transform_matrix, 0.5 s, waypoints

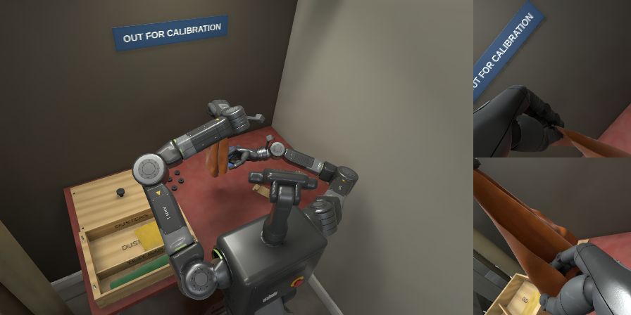R 444 -114 1107, -29 93 -24, 95 30 0, 19, tips 15 30 124, 24 64 125, 6 63 125, -10 40 66, -21 39 59. L 503 -82 1312, 44 5 -89, -88 24 -42, 0, tips 17 -41 125, 25 -51 126, 5 -47 126, -10 -43 56, -22 -42 51. Base. Camera -318 369 2026, 59 -41 -69, -49 -87 9
right matrix: -0.068 0.954 -0.291 0.444 0.231 0.299 0.926 -0.114 0.970 -0.005 -0.241 1.107; gripper: 0.019; thumb: 0.015 0.030 0.124; index: 0.024 0.064 0.125; middle: 0.006 0.063 0.125; ring: -0.010 0.040 0.066; little: -0.021 0.039 0.059
left matrix: -0.191 -0.875 0.445 0.503 -0.970 0.239 0.054 -0.082 -0.153 -0.421 -0.894 1.312; gripper: 0.000; thumb: 0.017 -0.041 0.125; index: 0.025 -0.051 0.126; middle: 0.005 -0.047 0.126; ring: -0.010 -0.043 0.056; little: -0.022 -0.042 0.051
base: 0.000 0.000 0.000

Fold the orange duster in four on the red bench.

right matrix: -0.068 0.954 -0.291 0.452 0.232 0.299 0.926 -0.112 0.970 -0.004 -0.242 1.107; gripper: 0.004; thumb: 0.015 0.037 0.124; index: 0.024 0.057 0.125; middle: 0.006 0.053 0.125
left matrix: -0.191 -0.875 0.445 0.503 -0.970 0.239 0.054 -0.082 -0.153 -0.421 -0.894 1.313; thumb: 0.016 -0.059 0.119; index: 0.021 -0.043 0.123; middle: 0.005 -0.040 0.121; ring: -0.011 -0.043 0.056; little: -0.021 -0.042 0.051
